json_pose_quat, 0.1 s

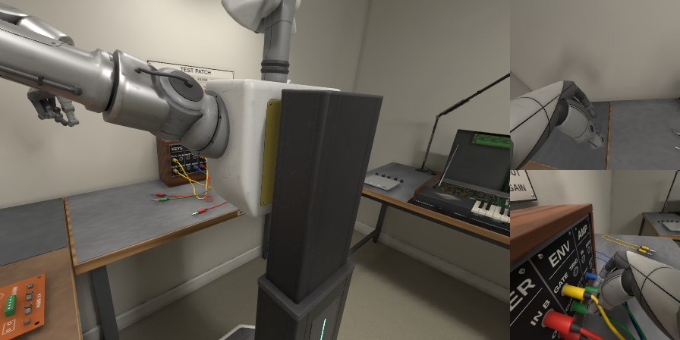R 635 -308 82, 60 2 -80, -2 -100 -4, 0, tips 18 40 122, 19 62 124, 7 47 72, -11 45 64. L 500 375 335, 12 -23 -97, -89 -47 0, 5, tips 17 -35 122, 18 -66 124, 7 -47 80, -11 -43 71. Base. Camera -348 405 451, 70 -63 -32, -65 -75 6
{"right": {"position": [0.635, -0.308, 0.082], "rotation": [0.016, -0.949, 0.015, -0.316], "gripper": 0.000, "thumb": [0.018, 0.040, 0.122], "index": [0.019, 0.062, 0.124], "middle": [0.007, 0.047, 0.072], "ring": [-0.011, 0.045, 0.064]}, "left": {"position": [0.500, 0.375, 0.335], "rotation": [0.068, 0.849, -0.513, 0.112], "gripper": 0.005, "thumb": [0.017, -0.035, 0.122], "index": [0.018, -0.066, 0.124], "middle": [0.007, -0.047, 0.080], "ring": [-0.011, -0.043, 0.071]}, "base": [0.000, 0.000, 0.000]}

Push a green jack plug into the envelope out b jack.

{"right": {"position": [0.629, -0.308, 0.080], "rotation": [0.016, -0.949, 0.011, -0.315], "gripper": 0.004, "thumb": [0.017, 0.035, 0.122], "index": [0.018, 0.066, 0.124], "middle": [0.007, 0.047, 0.076], "ring": [-0.011, 0.044, 0.071]}, "left": {"rotation": [0.068, 0.848, -0.513, 0.113], "thumb": [0.017, -0.036, 0.122]}}
